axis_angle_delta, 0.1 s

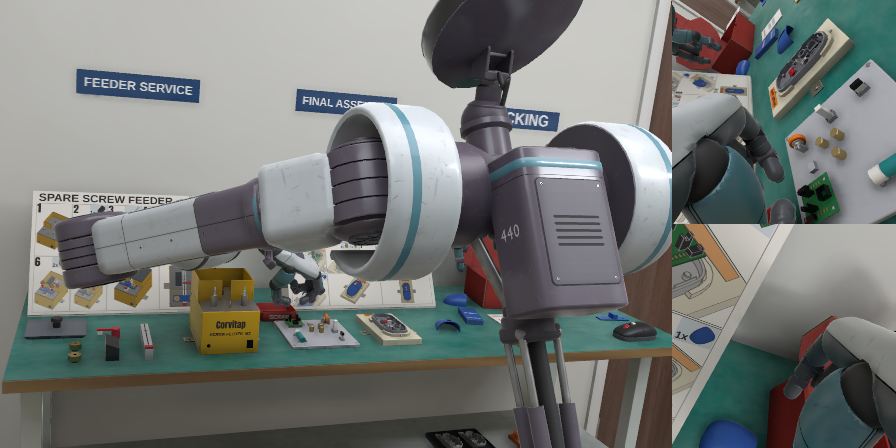R 868 -479 122, -10 -18 -98, 86 -50 0, 40, tips 21 16 153, 21 100 155, 9 54 93. L 737 58 59, 35 -3 -94, -6 100 -5, 9, tips 24 -38 133, 26 -79 135, 9 -54 92. Base. Camera -741 604 563, 90 -39 -19, -38 -92 9

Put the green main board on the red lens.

right position: 0.0 0.0 0.0; gripper: 4.1; thumb: 0.0 0.1 0.0; index: 0.0 -0.1 0.0; middle: 0.0 0.0 -0.1
left position: -0.1 0.0 -0.3; gripper: 0.9; thumb: 0.0 0.0 0.0; index: 0.0 0.0 0.0; middle: 0.0 0.0 0.0
base: 0.0 0.0 0.0
